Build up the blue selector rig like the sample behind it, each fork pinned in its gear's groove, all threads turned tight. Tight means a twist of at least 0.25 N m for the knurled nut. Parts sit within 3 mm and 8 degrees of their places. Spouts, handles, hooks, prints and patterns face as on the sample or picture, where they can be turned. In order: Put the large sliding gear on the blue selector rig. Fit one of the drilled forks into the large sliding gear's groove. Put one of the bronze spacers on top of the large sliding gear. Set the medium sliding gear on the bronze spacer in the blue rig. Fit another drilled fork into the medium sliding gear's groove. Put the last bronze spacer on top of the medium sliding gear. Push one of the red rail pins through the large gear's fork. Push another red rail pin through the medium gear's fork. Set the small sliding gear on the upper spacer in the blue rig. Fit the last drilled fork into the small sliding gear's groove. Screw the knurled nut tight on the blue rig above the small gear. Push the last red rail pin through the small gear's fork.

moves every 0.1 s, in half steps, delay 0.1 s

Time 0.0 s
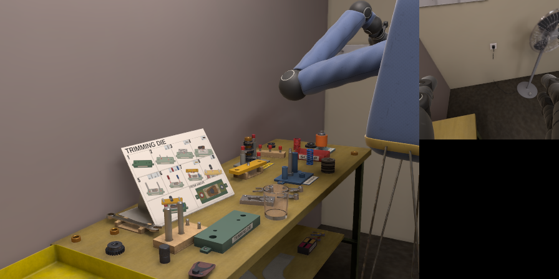C513 R706518766556549567572511431153t500408677i515590678m485590678e580542674

R500496496
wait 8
R499498497t500501500i500499500m500499500
R493506501499498502500t500509500i500491500m500491500
R484516507498496506500t500512500i500488500m500488500
R470532516494494508500t500511500i500489500m500489500
R458546524491490511500t500509499i500490499m500490499
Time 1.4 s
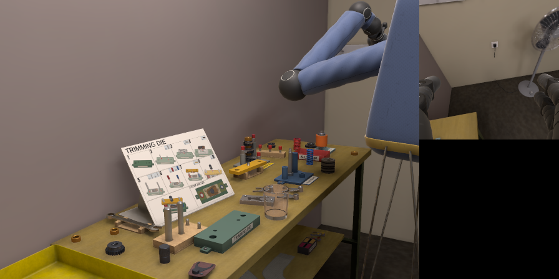C513 R703521768554551567573512432140t500418677i515580679m485580679e580542673

R448556531489488515500t500507500i500489500m500489500e492490494
R443562533489486517500t500506500i500489500m500489500e477458486
R443562533489484515500t500506500i500489500m500489500e477458486
R443560533491484516500t500507500i500489500m500489500e487470495
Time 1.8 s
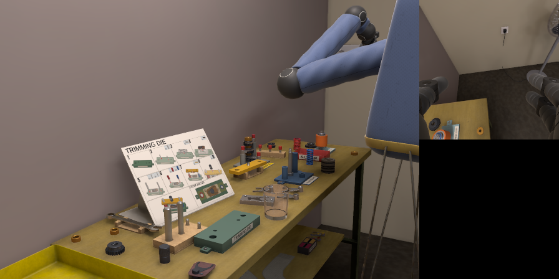C513 R692535775542561567577515438118t500427677i515568678m485568678e576536671

R445564534491486518500t500507500i500489500m500489500e486458498
R445564534491486518500t500508500i500489500m500489500e487458501
R443562533491484516500t500508500i500488500m500488500
R443562533493484517500t500509500i500488497m500488497e500478511
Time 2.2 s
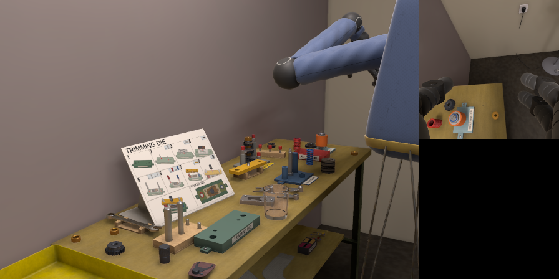C513 R679550783527570566581520445097t500436677i515555678m485555678e574529670

R445564534493484517500t500509500i500488492m500488492e495460511
R445562534493484517500t500509500i500488486m500488486
R444562531493482517500t500509500i500489485m500489485e507472525
R445562534495482517500t500510495i500497492m500497492e506462526
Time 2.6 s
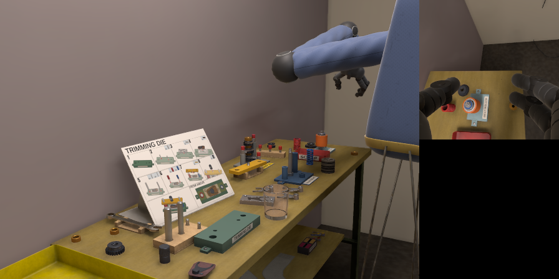C513 R667564791511576564584527453070t500446677i515538668m485538668e573522673

R444562535497484518500t500512490i500497495m500497495e511478526
R445564534495484517500t500512485
R448562531496484516500t500512489e519502532
R454556528498486516500t500512499i500493497m500493497e518476535
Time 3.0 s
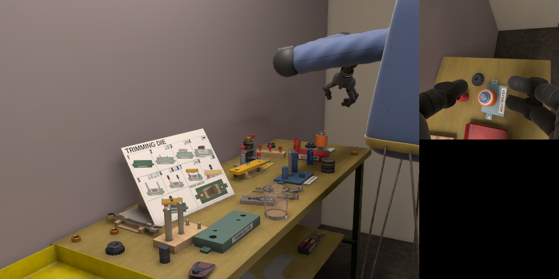C513 R654579799494579561585536462050t500461665i515534661m485534661e576519678

R466538520499490513500t500499500i500500499m500500499e514472529
R478520511500494506500t500500497i500500499m500500499
R491508501499496502500t500503495i500497499m500497499
Rt500499496i500502501m500502501
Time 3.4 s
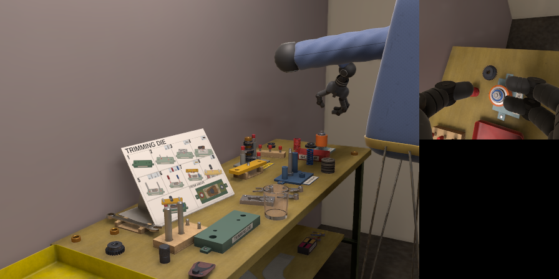C513 R647587804484579560585542467044t500466662i515532659m485532659e577515682

Rt500498498
hold
Rt500499499
hold
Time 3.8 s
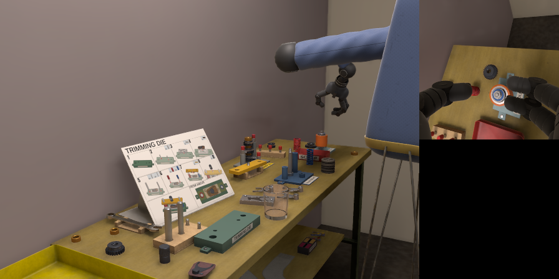C513 R647587804484579560585542468046t500465659i515533660m485533660e577515682

R502494496
R500492494
hold
hold
hold
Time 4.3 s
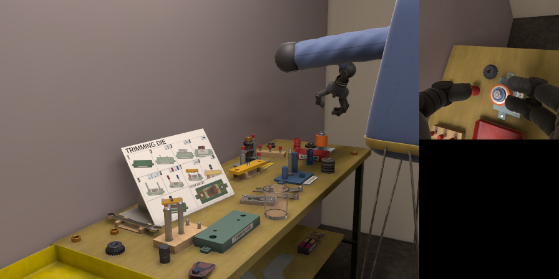C513 R647587804484579560585542468046t500465658i515533660m485533660e577515682

R495508507
R489522517501498498500
R478546532497488490500
R471566544494478482500
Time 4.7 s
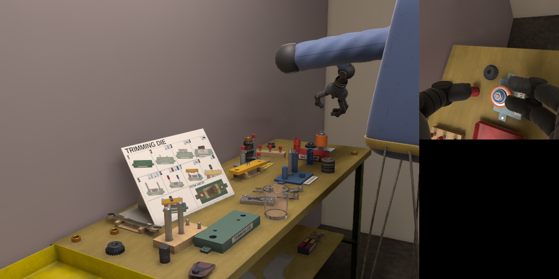C513 R646591807484579559586541469046t500465658i515533660m485533660e578519683

R463588558489466474500
R458600565485458468500
R462596560480460470500
R470582546477468477500
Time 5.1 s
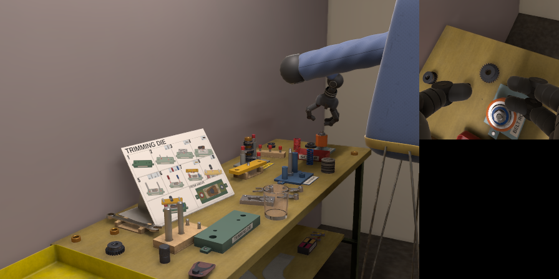C513 R638611820487588547597520490046t500465658i515533660m485533660e588531691

R482558527484480487500
R491536511493492495500
R496514498498498499500
R500500496
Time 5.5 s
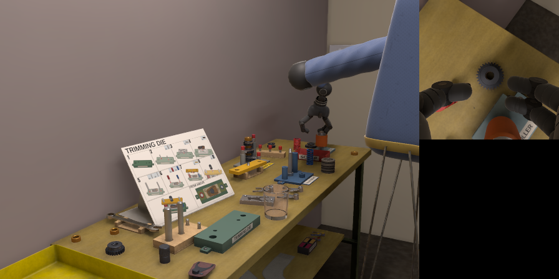C513 R634623825490593535599511500046t500465658i515533660m485533660e594535697

hold
hold
hold
hold
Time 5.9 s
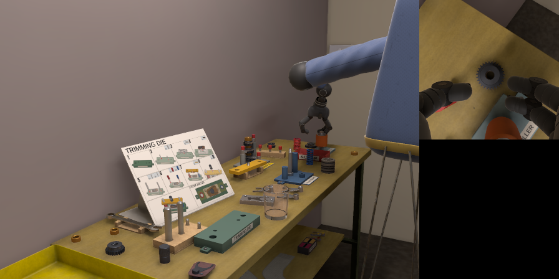C513 R635623825490593535599511500046t500465658i515533660m485533660e594535697

R496504505493500497500
R495512513484500496500e542484550
R497516518475500492500e560460575
R497516518467500491500e582442594
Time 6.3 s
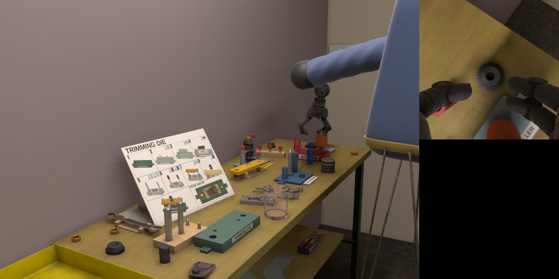C513 R634626827492596528600508499046t500465658i515533660m485533660e600531705

R495514517465500490500e602440605
R495516513469500492500e610456595
R494516508476500495500e609478582
R497508503487500499500e579494554
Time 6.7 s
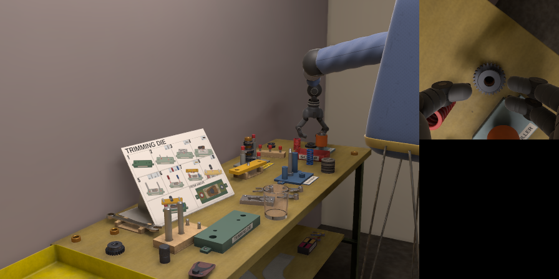C513 R633631830500600505600501498046t500465658i515533660m485533660e619521722

R499498497496500500500
hold
hold
hold
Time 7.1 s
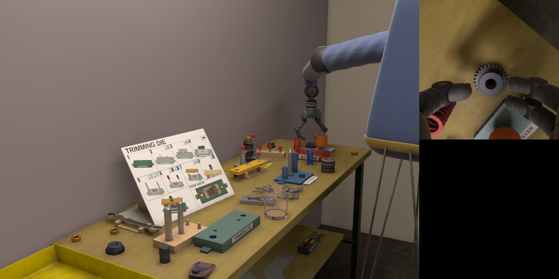C513 R633632831500600501600500498046t500465658i515533660m485533660e622520724

hold
R503498497
R503498497
hold
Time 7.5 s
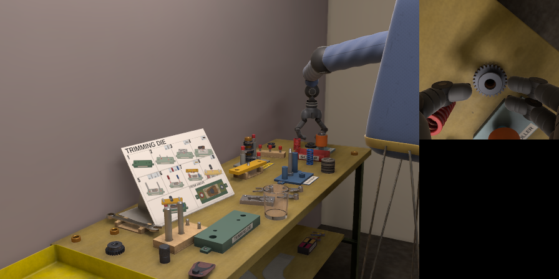C513 R633632831500600501600500498046t500465658i515533660m485533660e622520724

hold
R499506493500498500500
R499514493
R500520494
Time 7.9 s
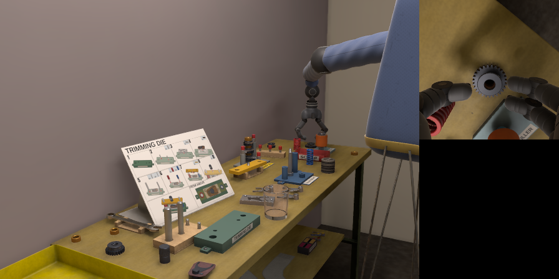C513 R633634831500600500600500499046t500465658i515533660m485533660e622522724

R502518496t500503500i500496500m500496500
R500516496t500510500i500488500m500488500
R500510496t500511500i500488500m500488500
Rt500512500i500488500m500488500
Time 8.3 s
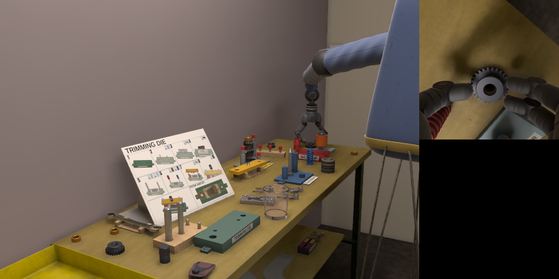C513 R633638831500600500600500499035t500471659i515527660m485527660e624524725

Rt500499500i500500499m500500499
Rt500500498i500499498m500498498
hold
hold
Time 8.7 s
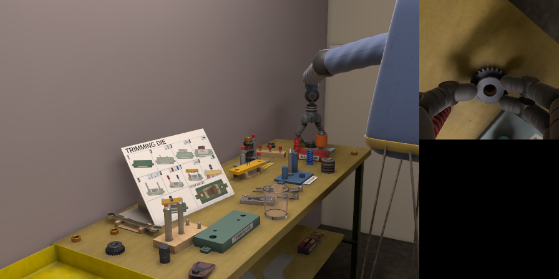C513 R633638831500600500600500499030t500472658i515524660m485525660e624524725

Rm500499500
hold
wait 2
R500484494
R500468494
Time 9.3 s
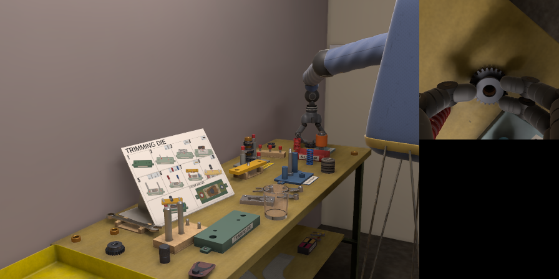C513 R633638831500600500600500499030t500472658i515524659m485524659e623524725

R500446494502500501500t500503499i500498500m500497500e496470500
R501432492506500500500t500504499i500497500e476454495
R503428488516500504500m500496499e447458472
R503436482526500506500t500505499i500496499m500495499e425474452
